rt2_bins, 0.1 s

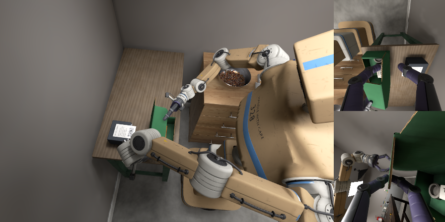R 451 -98 1055, 49 86 14, 27 0 -96, 0, tips 0 -7 146, 0 7 146. L 537 108 1076, 0 -21 -98, 100 0 0, 38, tips 0 28 146, 0 -27 147. Base. Camera 430 305 1856, 2 -49 -87, -100 -9 3

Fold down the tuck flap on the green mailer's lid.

0 129 128 128 128 127 128 255 128 128 128 128 128 128 128 128 128 128 128 128 177 128 128 128 128 128 128 128 128 128
